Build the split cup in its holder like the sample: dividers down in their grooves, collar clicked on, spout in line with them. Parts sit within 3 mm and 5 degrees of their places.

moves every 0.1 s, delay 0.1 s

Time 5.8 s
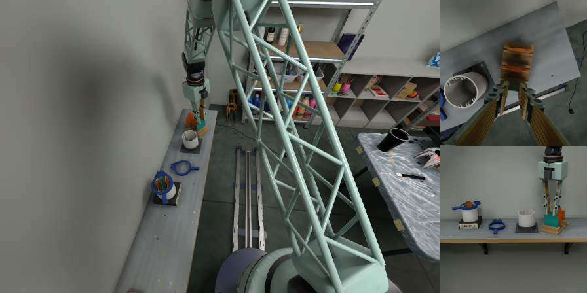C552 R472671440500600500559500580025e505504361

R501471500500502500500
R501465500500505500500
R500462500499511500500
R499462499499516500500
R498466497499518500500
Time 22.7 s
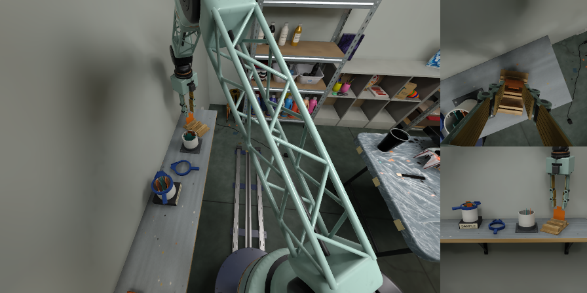C552 R454670454496600503559500580044e497515366

R500504500
hold
R500500500
R500500500500500500473
hold
R500500500
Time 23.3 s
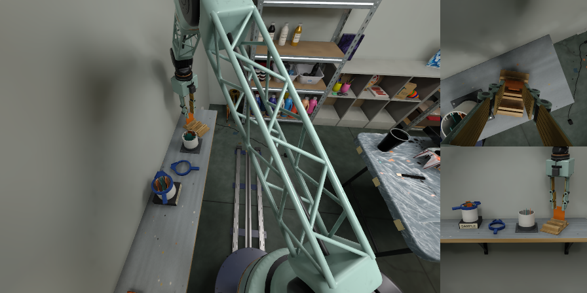C552 R454671454496600503559500580043e497516366

hold
hold
hold
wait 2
R500491500
R501482500500500500490
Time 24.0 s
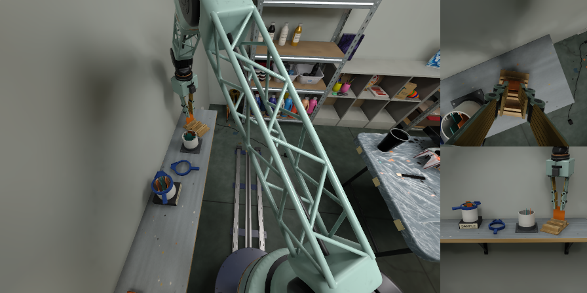C552 R454671454496600503559500580025e497515366

R501470499500502500500
R501466499500504500500
R501459498499510500500
R501455497498516500500
R501458491498520500500
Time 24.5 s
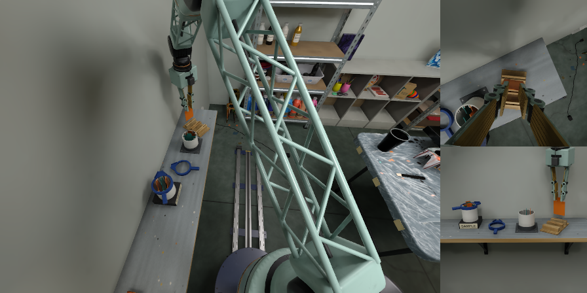C552 R454654454496600504567500574024e500504359

R501467483498520500500
R501478472498520500500
R502487462498520499500
R503494454498520498500
R504498451497520498500
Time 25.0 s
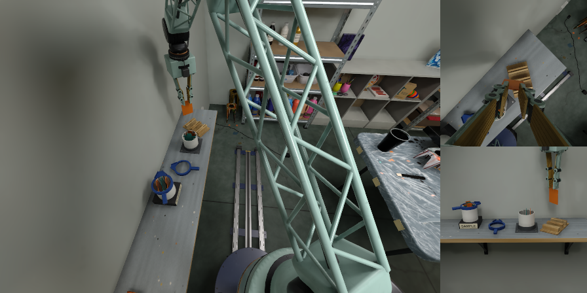C552 R455640441496600504589502545024e502490347

R505500450497520499500
R504500450496520499500
R503500451496518499500
R503501456497516498500
R503506462497515498500
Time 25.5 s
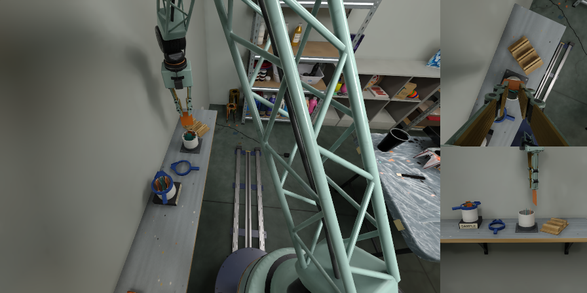C552 R457640415499600502599501511024e502478334

R502509470497515499500
R501514483497512500500
R501516493498507500500
R500514499499503500500
R500509500
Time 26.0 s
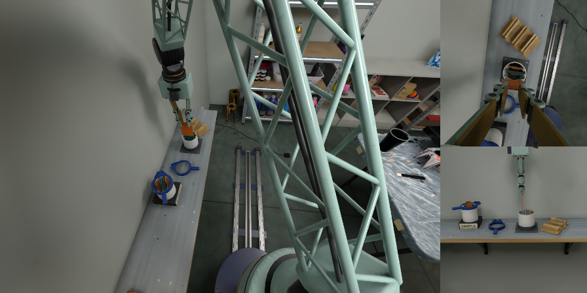C552 R458647404500600500600500491024e500478333

R500503500500500500500
hold
hold
R500502500
R500504500
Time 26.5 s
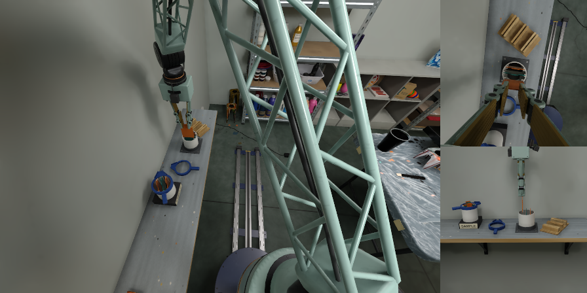C552 R458648405500600500600500491024e500479334

R500507500
R500510500
R500515500
R500519500
R500524500
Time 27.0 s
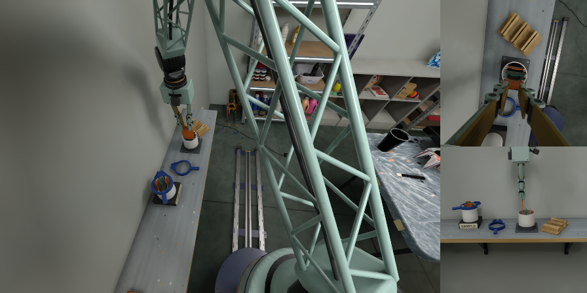C552 R458654405500600499600500491024e498482337

R500529500
R500529500
R500526499
R500520500
R500515500
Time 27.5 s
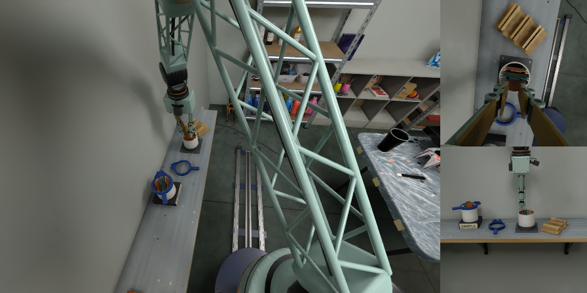C552 R458667404500600499600500491024e494490343

R500509500
R500505500
hold
hold
R499501500500500500519
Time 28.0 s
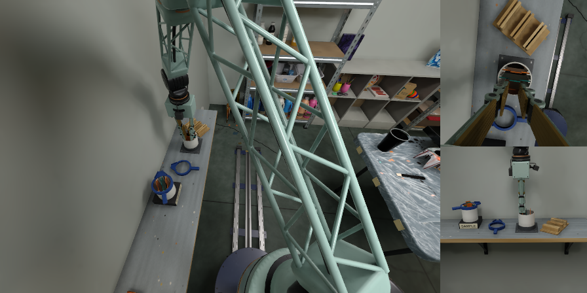C552 R458670405500600500600500491024e494491344

hold
hold
R500500500
hold
hold
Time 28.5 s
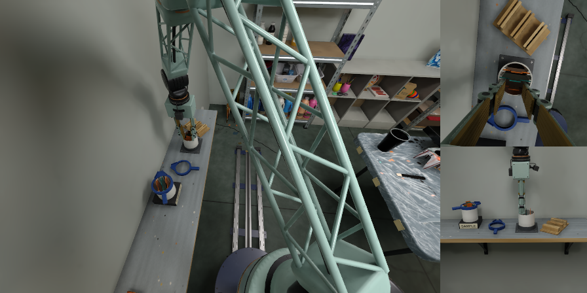C552 R458670404500600500600500491044e494491344

hold
hold
hold
hold
R500492500
R500484500500500500540
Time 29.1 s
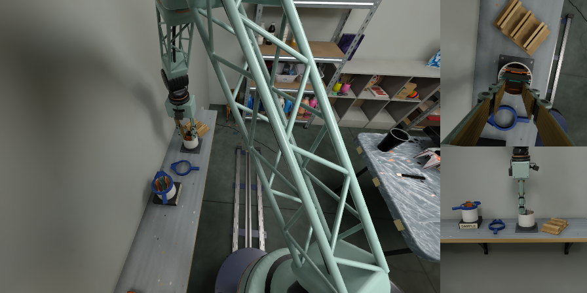C552 R458670404500600500600500491044e494490344

R500479498500495500540
R499482494500489500540
R497487487500484500540
R496492480500481500540
R495498476500480499540
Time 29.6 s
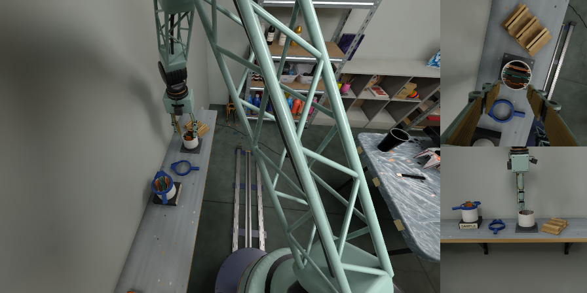C552 R457661400499600500599500511090e495484338

R495499474499480499526
R495499473499480500500
R494500474499479500500
R494501474499480500500
R495501475499480500500
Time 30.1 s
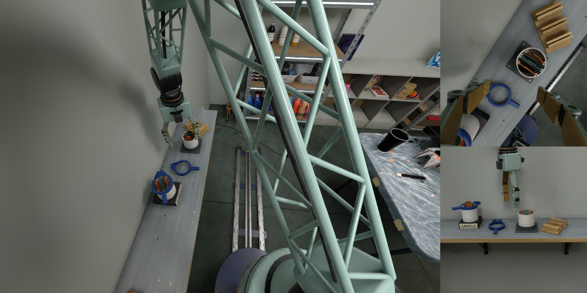C552 R454661387500600501590500544115e492480331

R495502477499480500500
R496504478499480500500
R496507480499480500500
R497509482499480500500
R497511485499480500500
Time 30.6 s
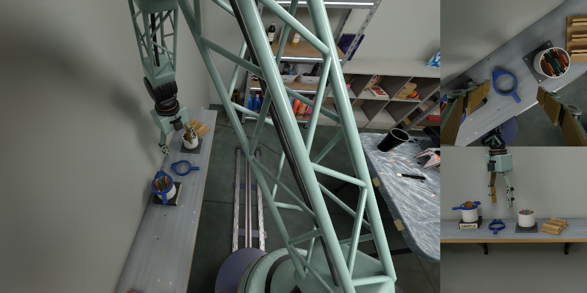C552 R452663376500600501568500573115e489478326

R497513486499480500500
R497515488500481500500
R497517490500481500500
R499519493500480500500
R500521495499480500500
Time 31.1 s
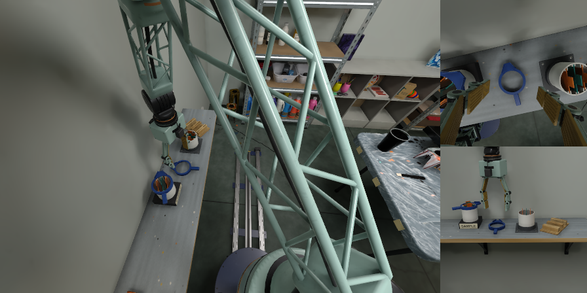C552 R451671370500600500538499593115e484482327

R500523497499480500500
R499524499500481501500
R500522499500486501500
R500519500500492500500
R500514500
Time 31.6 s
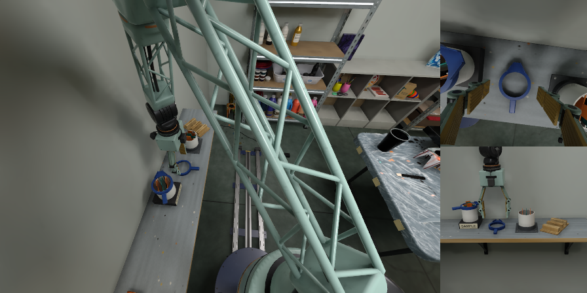C552 R450684368500600500506500600115e479490333

R500508500
R500503500501500501500
hold
R500500500
hold
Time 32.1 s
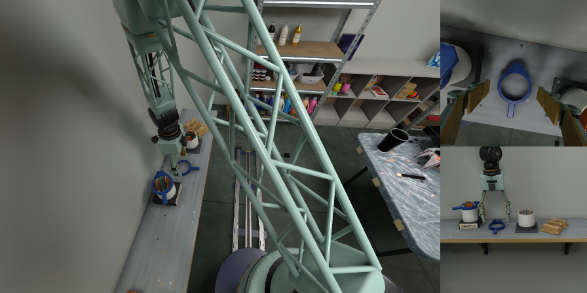C552 R450686369500600500505500600115e478492334

R500501500
R501505501
R502511502
R502516502
R501517501
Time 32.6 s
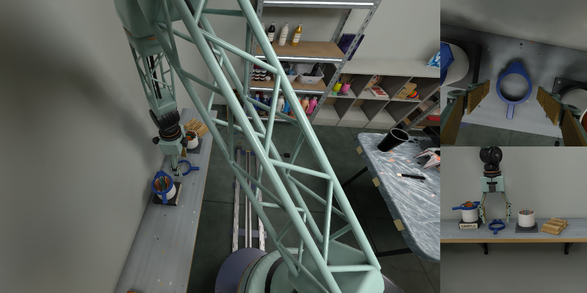C552 R451690369500600500506500600115e477495337

R500513501
R500508500
hold
hold
R500500500
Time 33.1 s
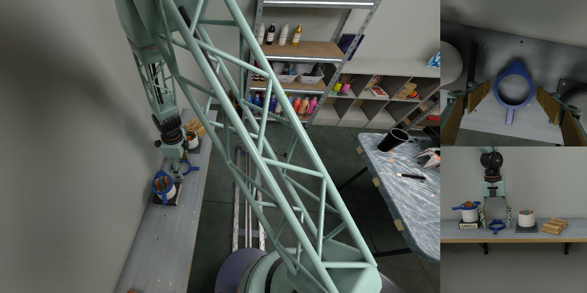C552 R451694369500600500506500600116e476498339

R500500500500500500465
hold
hold
hold
hold
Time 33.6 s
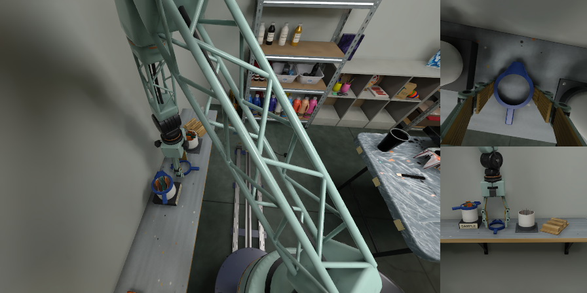C552 R451694369500600500506500600093e476498338

hold
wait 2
R500493500
R500483500
R500470500
R500460500499501500500
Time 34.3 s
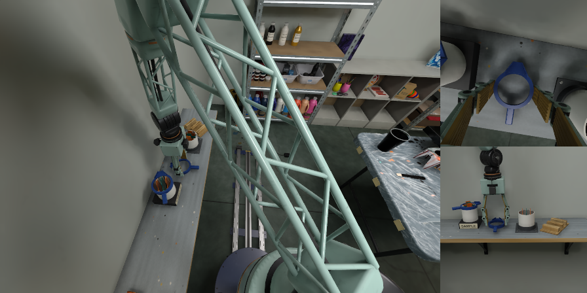C552 R451687369499600501506499600092e478493335

R500451501499501499500
R501448503499501499500
R502453513
R504463525500501500500
R507478540499501500500
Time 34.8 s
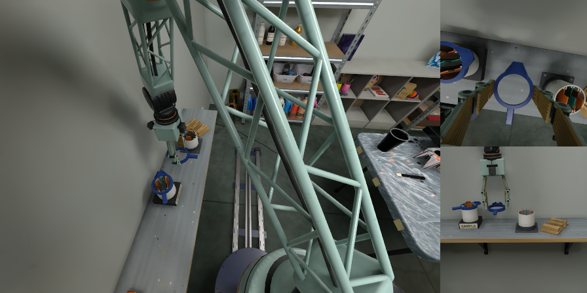C552 R452663374500600500507500600092e489478326

R509491549
R510500553500501499500
R510502551
R509501547503501500500
R508502541
